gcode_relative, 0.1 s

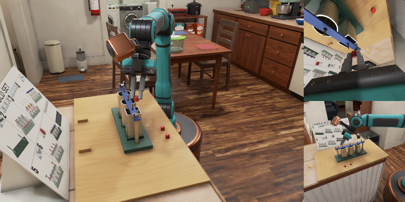R 817 -145 189, 55 -11 -83, 20 98 1, 15. Base. Camera 1549 -106 537, -89 1 -45, 2 100 -1

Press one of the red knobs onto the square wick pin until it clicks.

G91 G1 X0.4 Y-1.1 Z-3.8 A0.0 B0.0 C0.0 S0.0
